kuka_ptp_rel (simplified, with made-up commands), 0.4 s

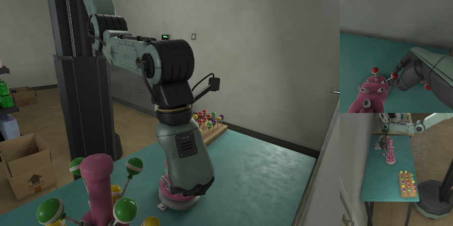R joints 3 42 47 5 -79 13, 730 19 128, -43 24 -87, 86 -19 -48, 11, tips 19 34 148, 21 74 150, 8 54 76, -14 51 68. Torso joints 794. Base. Camera 993 -219 418, -77 54 -35, 57 82 3

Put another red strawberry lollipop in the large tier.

PTP_REL {A1 -0.16, A2 -0.63, A3 0.14, A4 -0.01, A5 0.51, A6 0.13}
GRIP(0.0)
